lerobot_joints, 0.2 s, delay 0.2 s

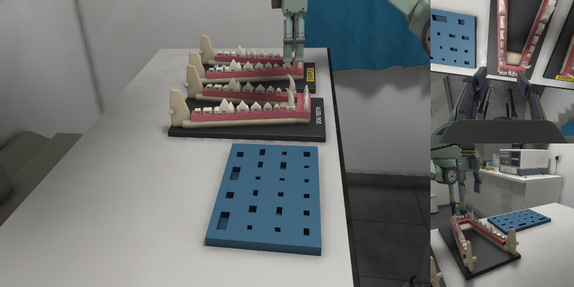R joints 64 107 -63 120 -61 103 -122, 584 7 211, 0 0 -100, 10 -99 0, 60. Torso joints 617. Camera 599 960 538, 16 -84 -52, -99 -15 -7
{"j1.pos": 63.7, "j2.pos": 106.8, "j3.pos": -62.6, "j4.pos": 120.1, "j5.pos": -61.0, "j6.pos": 103.5, "j7.pos": -121.7, "grip.pos": 50, "t1.pos": 617.3}

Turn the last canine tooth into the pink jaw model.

{"j1.pos": 63.6, "j2.pos": 107.1, "j3.pos": -62.3, "j4.pos": 119.7, "j5.pos": -60.6, "j6.pos": 103.8, "j7.pos": -121.8, "grip.pos": 50, "t1.pos": 617.3}
